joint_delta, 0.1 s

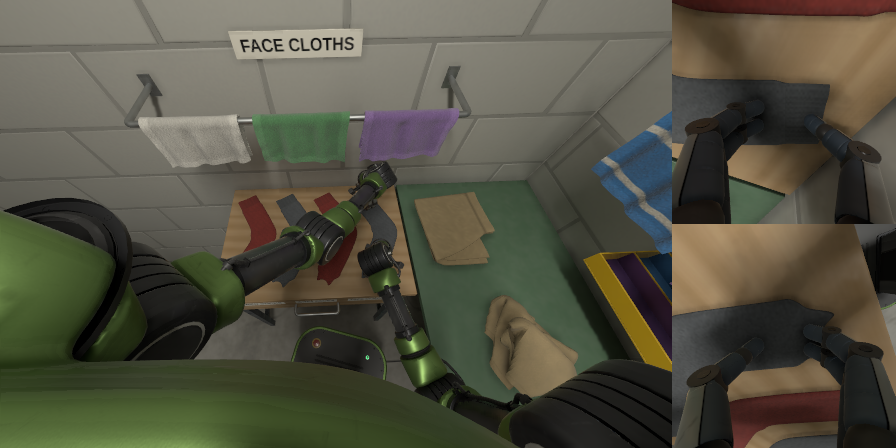R joints -36 -8 108 -30 -74 -129, 420 -44 818, 1 0 -100, -97 23 0, 43, tips 0 -31 145, 12 29 146, -12 29 146. L joints -22 40 41 -39 -67 -105, 695 41 818, 0 0 -100, 75 66 0, 44, tips 0 31 145, 12 -30 147, -12 -30 147. Torso joints 649. Base. Head 14 60. Camera 96 16 1638, 49 12 -87, 24 -97 0

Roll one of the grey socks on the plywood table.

R502503493500504500491t500505500i500496500m500496500 L498498500498500503490t500495500i500505500m500505500 B500500500
